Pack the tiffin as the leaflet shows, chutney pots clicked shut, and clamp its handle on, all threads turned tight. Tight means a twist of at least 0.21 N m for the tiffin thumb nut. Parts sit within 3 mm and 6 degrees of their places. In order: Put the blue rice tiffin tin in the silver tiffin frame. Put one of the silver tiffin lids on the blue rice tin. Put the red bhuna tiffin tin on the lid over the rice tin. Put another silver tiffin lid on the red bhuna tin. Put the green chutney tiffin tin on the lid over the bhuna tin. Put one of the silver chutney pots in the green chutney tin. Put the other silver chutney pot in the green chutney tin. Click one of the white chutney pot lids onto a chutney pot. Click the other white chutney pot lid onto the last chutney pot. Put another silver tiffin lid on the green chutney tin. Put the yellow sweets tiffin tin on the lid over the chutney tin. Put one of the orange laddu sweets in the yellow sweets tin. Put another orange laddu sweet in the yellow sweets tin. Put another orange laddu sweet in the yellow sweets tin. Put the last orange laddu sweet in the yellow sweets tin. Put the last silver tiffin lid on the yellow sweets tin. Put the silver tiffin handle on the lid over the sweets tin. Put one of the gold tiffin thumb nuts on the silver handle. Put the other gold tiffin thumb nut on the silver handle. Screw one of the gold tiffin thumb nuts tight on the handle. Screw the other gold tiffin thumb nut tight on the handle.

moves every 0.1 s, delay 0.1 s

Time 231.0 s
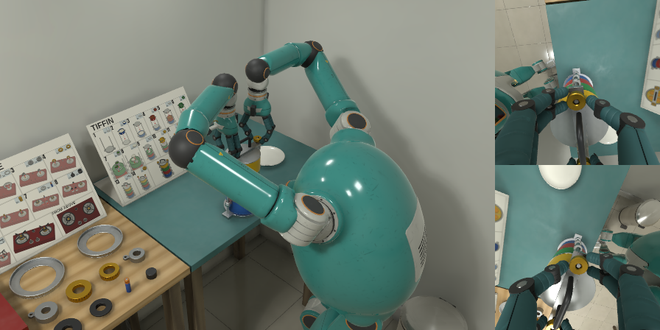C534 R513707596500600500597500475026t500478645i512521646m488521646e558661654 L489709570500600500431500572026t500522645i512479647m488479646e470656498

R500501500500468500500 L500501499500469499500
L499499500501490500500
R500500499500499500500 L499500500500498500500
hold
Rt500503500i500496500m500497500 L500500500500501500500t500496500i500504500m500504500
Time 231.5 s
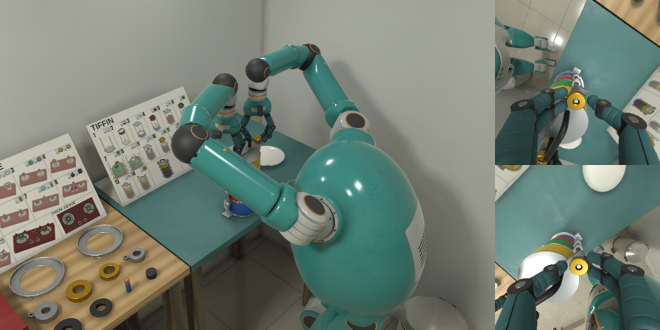C534 R513707596500600500597500523028t500477645i512522647m488522646e557663655 L489709570500600500405500531028t500523645i512478647m488478647e471653497

R500500500500502500500m500496500 L500500500500503500500t500496499i500503499m500503499
R500500499500506500500t500504500i500496500 L500500500500506500500t500486495i500511497m500511497
R500500499500513500500t500502500m500499500e503494498 L500500500500512500500t500497499i500503499m500502499
R500500500500521500500t500509497i500492497m500493498 L500500500500521500500t500490497i500508498m500508498e499502501
R500500500500535500500t500516494i500487495m500488496 L500499500500535500500t500483493i500513495m500513495
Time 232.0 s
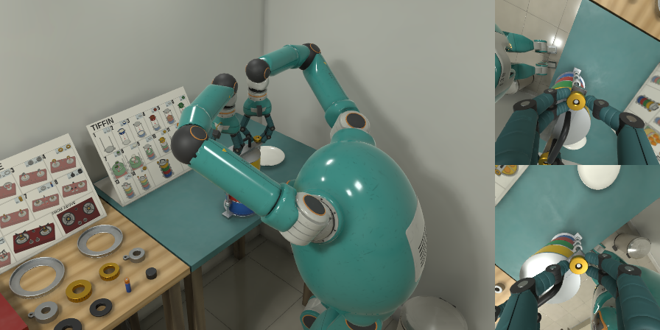C534 R513707596500600500599500512022t500480645i512519647m488519646e557662654 L489709570500600500409500540020t500519644i512482646m488482646e471654498

R500500501501547500500i500487495 L500499501500547501500t500480492i500515495m500515495
R500499501501552500500t500513495i500489496m500491497e506491498 L500500501500553501500t500482492
R500499500500554501500t500512496i500490497m500492498 L501500500500554501500t500484493i500513495m500514495
R501499500500555501500t500510496i500491497m500493498 L501500500500554500500t500486494i500512496m500512496
R501499500500550500500t500511496i500490497e507490497 L500500500499550500500t500487495i500511497
